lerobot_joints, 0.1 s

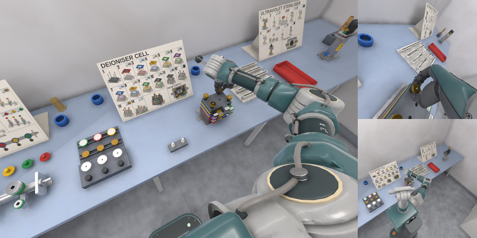R joints 43 61 -53 84 32 -85 98, 546 -480 131, 1 0 -100, 25 -97 1, 16, tips 12 29 123, 24 57 125, 8 61 125, -10 43 56, -22 42 51. Torso joints 802. Base. Head -27 55. Camera 120 -39 713, 51 -26 -82, -45 -89 0
{"j1.pos": 43.2, "j2.pos": 60.6, "j3.pos": -53.2, "j4.pos": 83.8, "j5.pos": 31.9, "j6.pos": -85.0, "j7.pos": 97.5, "grip.pos": 16, "thumb_x.pos": 12.0, "thumb_y.pos": 28.7, "thumb_z.pos": 123.5, "index_x.pos": 24.2, "index_y.pos": 57.5, "index_z.pos": 125.0, "middle_x.pos": 7.6, "middle_y.pos": 61.3, "middle_z.pos": 125.3, "ring_x.pos": -10.0, "ring_y.pos": 42.7, "ring_z.pos": 55.8, "little_x.pos": -22.0, "little_y.pos": 42.3, "little_z.pos": 50.9, "t1.pos": 802.5, "forward.pos": 0.0, "left.pos": 0.0, "turn_left.pos": 0.0, "pan.pos": -26.8, "tilt.pos": 55.0}

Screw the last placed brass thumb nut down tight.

{"j1.pos": 43.4, "j2.pos": 59.9, "j3.pos": -52.9, "j4.pos": 83.1, "j5.pos": 31.8, "j6.pos": -87.0, "j7.pos": 99.4, "grip.pos": 1, "thumb_x.pos": 22.3, "thumb_y.pos": 52.9, "thumb_z.pos": 115.3, "index_x.pos": 21.0, "index_y.pos": 44.4, "index_z.pos": 119.5, "middle_x.pos": 5.8, "middle_y.pos": 46.1, "middle_z.pos": 118.3, "ring_x.pos": -10.5, "ring_y.pos": 42.6, "ring_z.pos": 56.4, "little_x.pos": -21.6, "little_y.pos": 42.3, "little_z.pos": 50.8, "t1.pos": 802.5, "forward.pos": 0.0, "left.pos": 0.0, "turn_left.pos": 0.0, "pan.pos": -26.8, "tilt.pos": 55.0}
